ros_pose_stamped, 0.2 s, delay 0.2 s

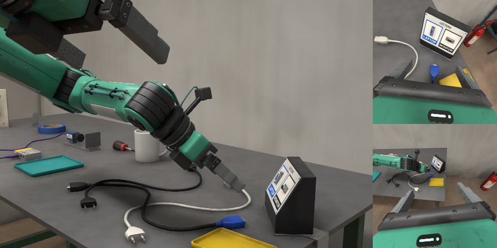R 525 -12 349, 40 76 -51, 90 -43 7, 110. L 639 346 105, 66 29 -69, 40 -92 0, 110. Camera 658 -467 358, -12 98 -18, 99 12 0
right_pose: {position: {x: 0.5246, y: -0.0124, z: 0.3489}, orientation: {x: -0.724, y: -0.477, z: -0.436, w: 0.238}}
right_gripper: {position: 0.1100}
left_pose: {position: {x: 0.6394, y: 0.3460, z: 0.1048}, orientation: {x: -0.901, y: -0.189, z: -0.383, w: 0.080}}
left_gripper: {position: 0.1100}

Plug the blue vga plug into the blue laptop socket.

right_pose: {position: {x: 0.5247, y: -0.0124, z: 0.3489}, orientation: {x: -0.724, y: -0.478, z: -0.437, w: 0.238}}
left_pose: {position: {x: 0.6420, y: 0.3439, z: 0.0769}, orientation: {x: -0.925, y: -0.196, z: -0.318, w: 0.065}}
left_gripper: {position: 0.0444}
